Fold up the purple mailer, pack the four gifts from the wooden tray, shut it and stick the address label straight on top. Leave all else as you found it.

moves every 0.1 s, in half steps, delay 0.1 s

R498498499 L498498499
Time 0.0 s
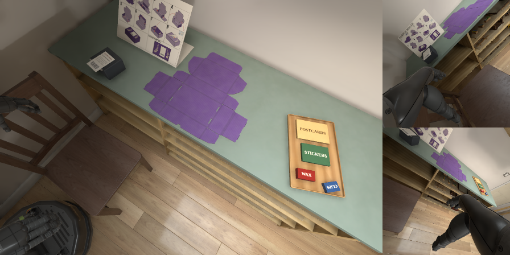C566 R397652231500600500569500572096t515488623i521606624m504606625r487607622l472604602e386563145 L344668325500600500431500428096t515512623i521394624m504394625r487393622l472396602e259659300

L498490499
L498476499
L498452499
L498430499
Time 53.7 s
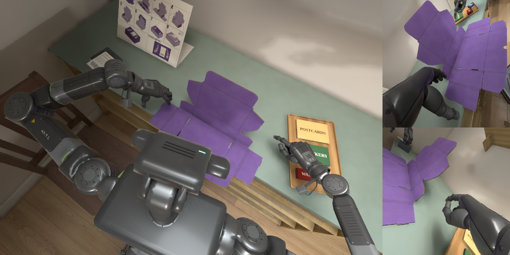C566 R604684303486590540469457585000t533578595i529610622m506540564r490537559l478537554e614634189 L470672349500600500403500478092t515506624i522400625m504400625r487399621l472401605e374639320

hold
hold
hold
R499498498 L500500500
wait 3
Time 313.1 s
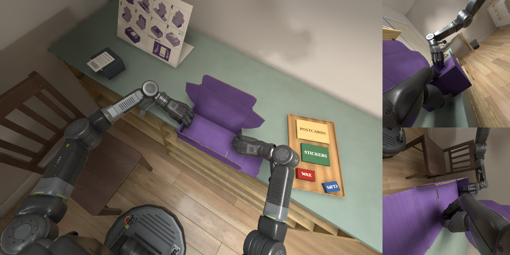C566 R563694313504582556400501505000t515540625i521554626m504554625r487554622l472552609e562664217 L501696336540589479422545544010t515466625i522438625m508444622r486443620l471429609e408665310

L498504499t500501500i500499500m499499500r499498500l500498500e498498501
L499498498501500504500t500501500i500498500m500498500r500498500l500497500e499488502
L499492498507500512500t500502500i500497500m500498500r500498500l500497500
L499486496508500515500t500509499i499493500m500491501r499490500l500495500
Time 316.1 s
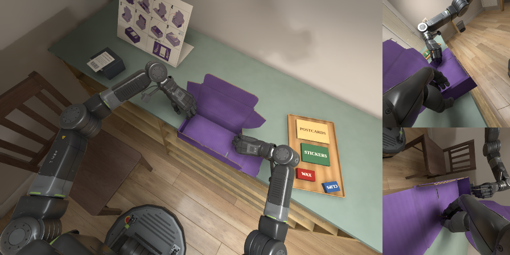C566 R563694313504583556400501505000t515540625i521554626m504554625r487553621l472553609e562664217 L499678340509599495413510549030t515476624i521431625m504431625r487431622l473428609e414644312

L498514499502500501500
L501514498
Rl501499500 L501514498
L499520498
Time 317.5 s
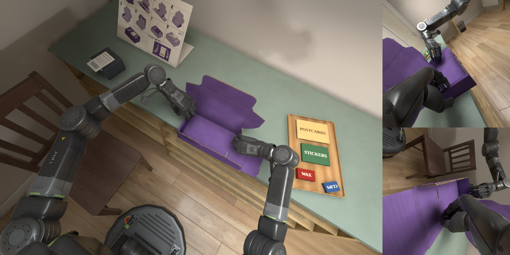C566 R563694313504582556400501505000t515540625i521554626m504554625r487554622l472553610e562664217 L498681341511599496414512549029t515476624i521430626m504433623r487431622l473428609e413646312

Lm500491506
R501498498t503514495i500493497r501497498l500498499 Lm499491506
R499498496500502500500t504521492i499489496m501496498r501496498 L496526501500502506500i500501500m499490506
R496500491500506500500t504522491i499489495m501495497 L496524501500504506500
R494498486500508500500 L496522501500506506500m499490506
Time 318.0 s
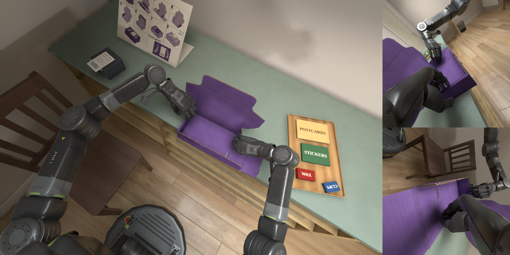C566 R563694313504582556400502505000t515540625i521554626m504554625r488553621l472552609e562664217 L498681341512599496414512549030t515476624i521430626m504432624r487431622l473428609e413646312

R493498481500508500500m500495498l501498500 L498522501500508506500
R491498481499510502500 L498524499500510506500m499491505
R489498478499510502500t504520492i499488495 L498524499500510506500
R489498480499510502500 L498524501500510506500
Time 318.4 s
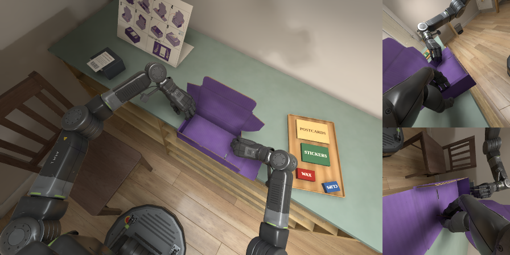C566 R561694310507582556401502510000t515541625i521554625m504554625r488553621l472552610e565667211 L498681341511599495416512554030t515476624i521430626m504431626r487431622l473428609e415646312

R490498483500508500500 L498524501500508506500
R493498488500506500500 L498524501500506506500
R496498493
R499498498499502502500
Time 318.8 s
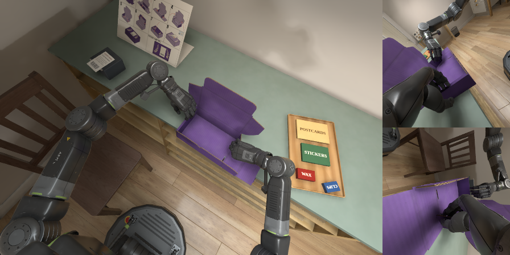C566 R559694307511582556401502516000t515541625i521554625m504554625r488553621l473552610e567669206 L498681341511599494420512558031t515476624i521430626m504430626r487431622l473428609e419645312

Lm500492503
hold
Li500501500
Rt503515494i499491496m500497498r500498499 Lm499493503
Rt501505498i500497499m500499499r500499500l500499500 Lm499494503
Rt500499500i500501500m500501500r500501500l500501500
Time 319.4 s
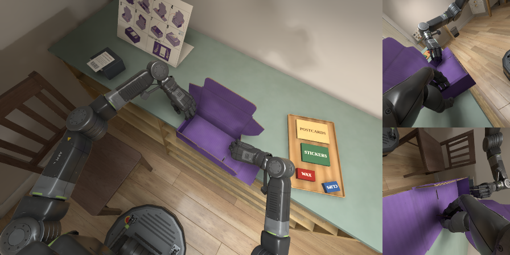C566 R559694306511583555401501517000t515541625i521554625m504554625r488553621l473552610e567669206 L498681341511599494420512559031t515476624i521430626m504429625r487431622l473428609e419645312

Rt500499500i500501500m500501500l500502500 Li500502499
Rt500499500i500502500m500502500r500502500l500502500
Rt500498500i500502500m500503500r500503500l500503500
Rt500494500i500505500m500506500r500506500l501506500 Lm500494504
Rt500489499i500510500m500510500r500510500l500511500
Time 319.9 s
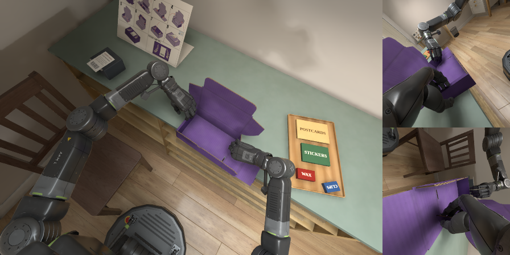C566 R559694306510583555401501517003t515538625i521556625m504556625r488555621l473554610e567669206 L498681341511599494420512559031t515476624i521430625m504430625r487431622l473428609e419645312

Rt500486499i500515500m500514500r500513500l500514500 Li499502500
Rt500485500i500516500m500515501r500515500l498517500
Ri500510500m500509500r500511500l500512499 Lm499494504
Ri500504500m500504500l500508499 Li500502500
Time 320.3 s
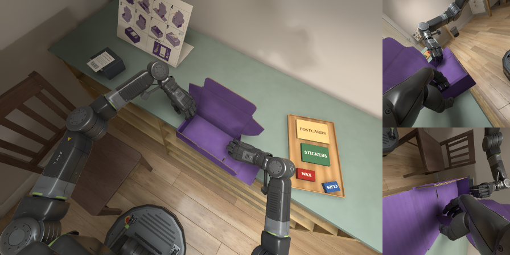C566 R559694306510583555401501517033t515523624i521572625m504572625r488570621l473570610e567669206 L498681341511599494420512559030t515476624i521431625m504430625r487431622l473428609e419645312

hold
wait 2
Lm500494504
Li501502499
hold
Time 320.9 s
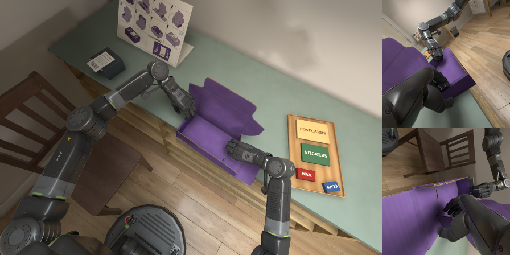C566 R559694306510583555401501517043t514518625i521576625m504575625r488576621l473578609e567669206 L498681341511599494420512559030t515476624i520431626m504430625r487431622l473428609e419645312

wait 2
R498498499
R499494498 Lm499494503
R497486497 Li500501500
R495476495 Lm499493503
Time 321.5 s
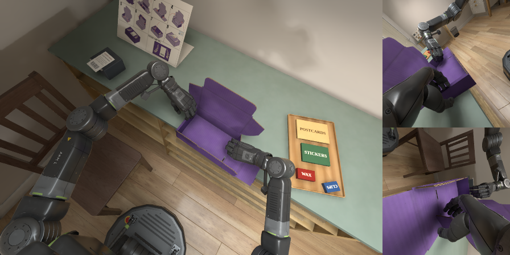C566 R559694306510583555401501517043t514518625i521576625m504575625r488576621l473578609e567669206 L499681341511599494420512559030t515476624i521431625m504431625r487431622l473428609e419645312

R496468493
R497460489
R496452484501498498500e513476491 Lm499494504
R497446481
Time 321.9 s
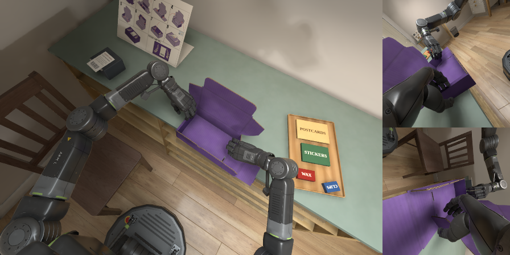C566 R559688305510583555401501517043t514518625i521576625m504575625r488576621l473578609e568667205 L498681341511599494420512559030t515476624i521431625m504430625r487431622l473428609e419645312

R500446479500500500500 Li499502500
R498458485 L496516499
R501472490 L496510499501500504500
R499486496 L498504499501500502500i500501500
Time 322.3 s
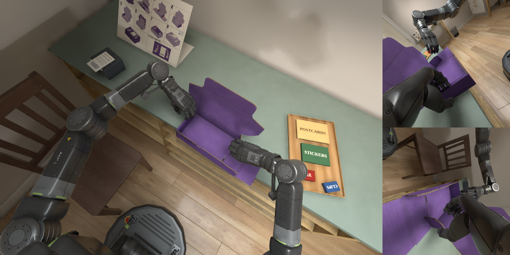C566 R559678301511582556401502516043t514518625i521576625m504575625r488576621l473578609e571663202 L498681341510599494420512559030t515476624i521431625m504431625r487431622l473428609e419645312

L498496499
L499492498502500501500m500494503
L501492498i500499500m500496501
Lm501500499
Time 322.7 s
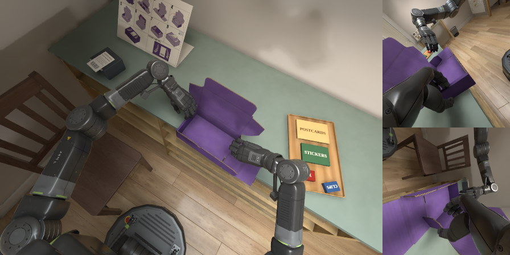C566 R559677301511583555401502516043t514518625i521576625m504575625r488576621l473578609e571662202 L498680342510599494420511559031t515476624i521432625m503426628r487431622l473428609e418645312

L499494498m501505497
Lm500505497
hold
hold
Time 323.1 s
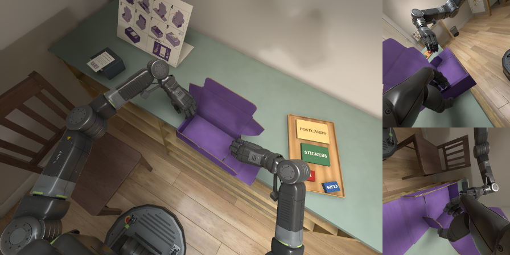C566 R559676300511582556401502516043t514518625i521576625m504575625r488576621l473578609e571662202 L498679342510599495420511559031t515476624i521431625m504429626r487431622l473428609e418645312

L499500498
hold
R498500499
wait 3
R499498496499504502500 L505494495499498502500t500506500i500494500m500495500r500494500l500494500
R498498491499510504500 L515488490501496504500t500511500i500489500m500489500r500488500l500489500
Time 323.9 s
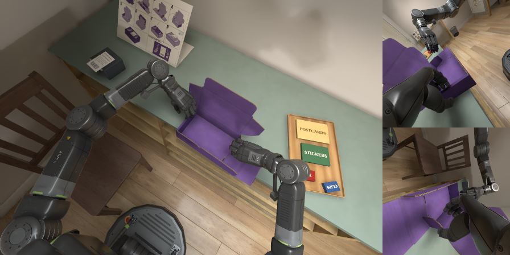C566 R559677301511583555401502516043t514518625i521576625m504575625r488576621l473578609e571662202 L498679342510599495420511559031t515476624i521431625m504430625r487430622l473428610e418645312

R498498485500520508500 L535484479504494507500t500516500i500484500m500485500r500484500l500484500
R499496481499528512500 L550484468507492510500t500517500i500483500m500483500r500484500l500484498e540478492
R500496479498534516500 L568490457507490512500t500514500i500487500m500487500r500487500l500489497e551476487
R498496479498534516500 L574500450506490510500t500508500e556484485
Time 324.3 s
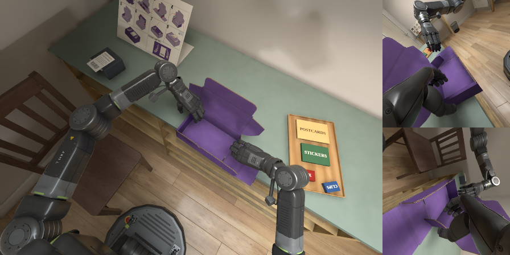C566 R559676298513584553405495531043t514518625i521576625m504575625r488576621l473578609e572664198 L506677337504600498417504555068t515494625i521411626m504411625r487411622l472409608e423642311

R498498479498534516500 L565522454504494507500e549502482
R498494479500536516500 L550540464503496503500
R496496478500536516500 L527562478501496502500
R496496478498536516500 L509574490
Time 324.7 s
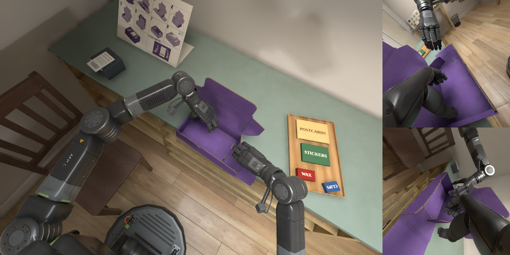C566 R559676293516586548417485554043t514518625i521576625m504575625r488576621l473578609e574665190 L519682329499600500414499551078t515500625i521407626m504407625r487406622l473407608e432641308

R498496479498536516500 L499574498
R498494479498536516500 L498564499
R498494479498536516500 L498544499
R498494479498536516500 L498528499
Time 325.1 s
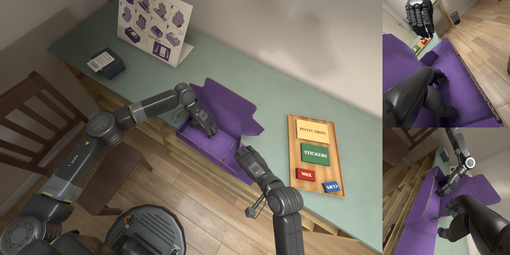C566 R559676289517589542435478573043t514518625i521576625m504575625r488576621l473578609e575666182 L520697329499600500414499551078t515500625i521407626m504407625r487406622l473407608e433649307

R498496479498536516500e506494473 L497520497
R498498479498536516500 L494522498e502506499
R500498479498536516500 L496524499
R500496479498536516500 L496524501
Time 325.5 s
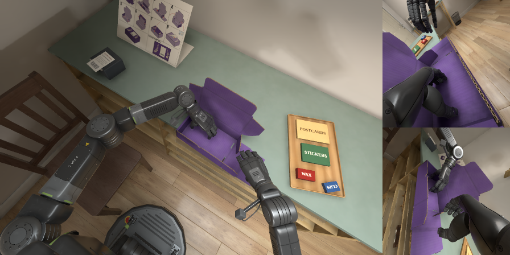C566 R559675284517592536459473587043t514518625i521576625m504575625r488576621l473578609e576665176 L520698329501600500414501550077t515500625i520407626m503408625r487406622l473407608e433651307

R499496481497536518500 Lm501498501
R501496482497536518500 L494526500t500499500i501499500
R501496482498536516500
R500496479498536516500
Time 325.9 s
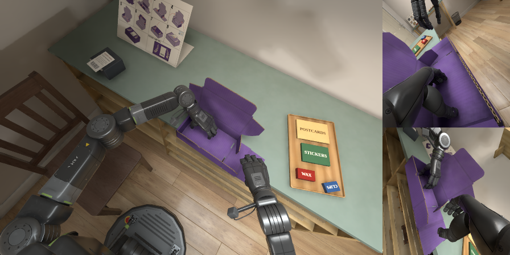C566 R559675280515594531485471595043t514518625i521576625m504575625r488576621l473578609e576665173 L520698329501600500414501550078t515500624i521407626m504408625r487406622l473407608e433650307

R498494479498536516500 Lm500497502
R500494479498536516500 Li500499499
R499496481498536516500 L494526498t499498500
R499496481498536516500 Lm500496502
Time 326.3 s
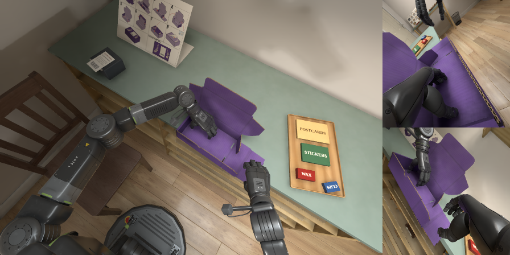C566 R559674275511596526513472595043t514518625i521576625m504575625r488576621l473578609e576665172 L520698329501600500414501550078t515501624i521407625m504408625r487406622l472407608e433651307

R499496481498536516500
R502496480496536515500 Li500500501m500495502
R500498479496534515500
R500500479498532514500 Lt499497500
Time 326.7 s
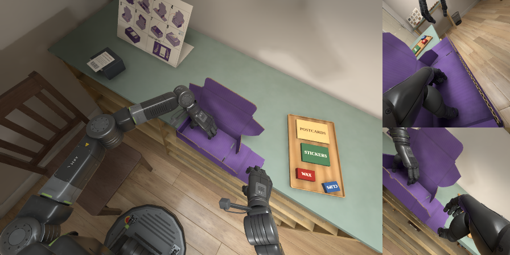C566 R559674271506597522539477589043t514518625i521576625m504575625r488576621l473578609e576665172 L520698329501600500414501550079t515501624i521406625m504408625r487406622l472407608e433651307

R495510480499528512500 Li500501500m500494502
R491524479500522508500
R485542479 Lt499497501
R483554479500504500500
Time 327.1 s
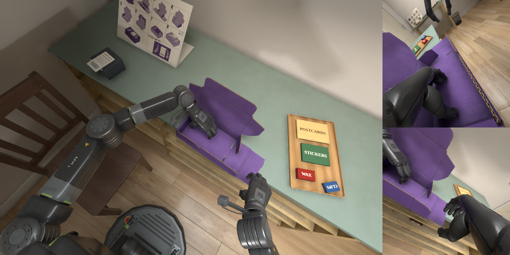C566 R558677266503598521556481580043t514518625i521576625m504575625r488576621l473578609e576667172 L520698329501600500414501550078t515500624i521407625m504408625r487406622l472407608e433651307

R481558480502500499500e494512463 Lt498496501m500494502
R483554481
R485542486 Lm500493502
R490528491
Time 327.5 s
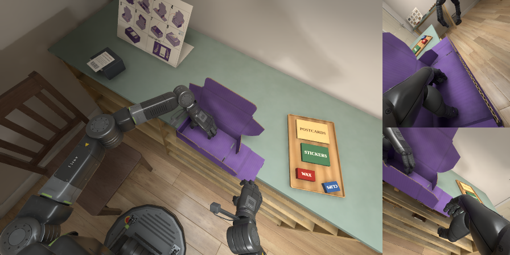C566 R554689262503597523556479580043t514518625i521576625m504575625r488576621l473578609e575670165 L520698329501600501413501550078t515500625i521407625m504408625r487406622l472407608e433651307

R495512496
R498504499500500500500
hold
Lm499493502
hold
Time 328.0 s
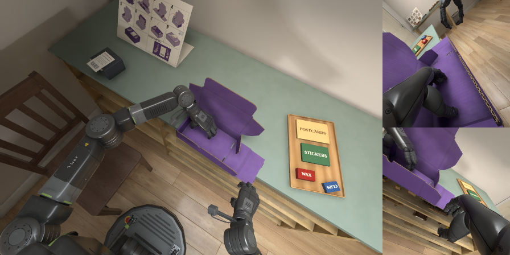C566 R553691261503597523556479580043t514518625i521576625m504575625r488576621l473578609e574671163 L520698329501600501413501550077t515499625i521407625m504407625r487406622l472406608e433651307

L496526499m499492502
hold
R503500505 Lm500492502
Lt498497500
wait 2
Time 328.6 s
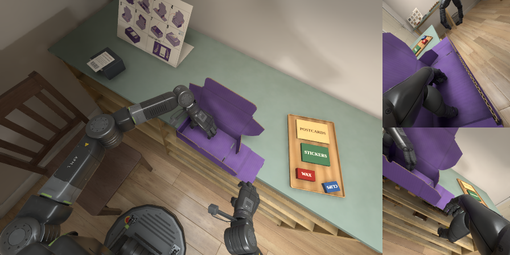C566 R554691261503597523556479580043t514518625i521576625m504575625r488576621l473578609e574671163 L520698329502600500413501550077t515499625i521407625m504407625r487406622l472406608e433651307

R494502507 Lt498498500
R486504513
R473510523
R464512531
R466514538 Lm499491501
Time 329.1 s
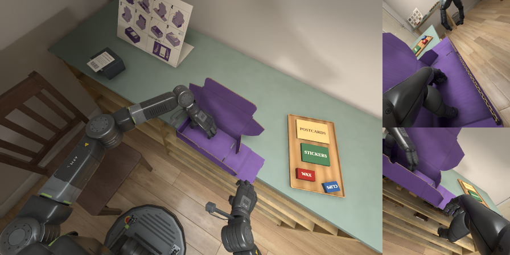C566 R551692264503597523556479580043t514518625i521576625m504575625r488576621l473578609e573673167 L520698329502600500413501550077t515499624i521407625m504407626r487406622l472406608e433651307

R477512544498502499500
R497508549498502501500
R510504555495500503500
R517502557492500506500
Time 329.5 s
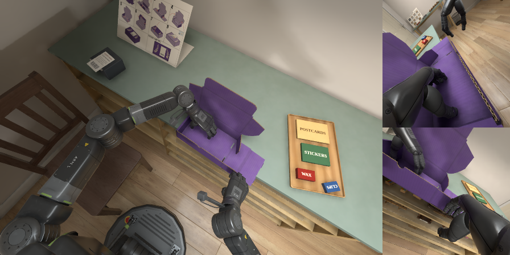C566 R546695272503598522557480580043t515518625i521576625m504575625r488576621l473578609e571678178 L520698329502600500413501550077t515499624i521407625m504407625r487406622l472406608e433651307

R514498560492500506500
R502494561490500507500m500501500e490490564
R488492559490500507500e488488571
R473490551490500507500
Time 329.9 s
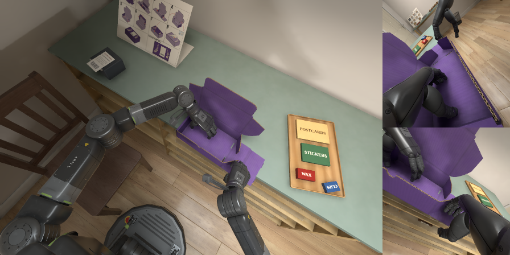C566 R548695283499599516558488581042t514518625i521575625m504576625r488576621l473578609e569678190 L520698329502600500413501550077t515499624i521407625m504407625r487406622l472406608e433651307

R465492544492500506500i500501500 Lt498499500
R460492541495500503500
R459494534498500501500 Lm499491501
R466494526
